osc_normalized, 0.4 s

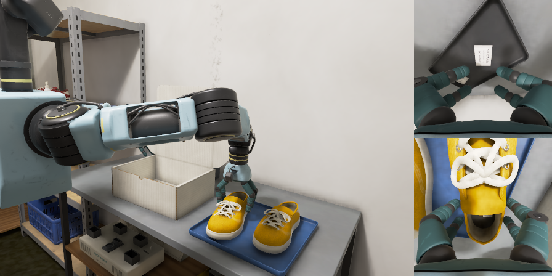R 523 -323 50, -1 0 -100, -28 96 0, 76, tips 19 -46 131, 19 46 131, -19 46 131, -19 -46 131. L 662 269 46, 24 -2 -97, 7 100 0, 37, tips 19 27 111, 19 -27 111, -19 -27 111, -19 27 111. Base. Camera -147 -751 426, 75 62 -21, 64 -76 3

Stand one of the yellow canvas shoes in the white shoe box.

[0.004, -0.001, -0.025, 0.000, 0.000, 0.000, -0.35, 0.000, 0.000, 0.000, 0.000, 0.000, 0.000, 0.000, 0.000, 0.000, 0.000, 0.000, 0.000, 0.000, 0.000, 0.000, 0.000, 0.000, 0.000, 0.34, 0.000, 0.000, 0.000, 0.000, 0.000, 0.000, 0.000, 0.000, 0.000, 0.000, 0.000, 0.000, 0.000, 0.000, 0.000]
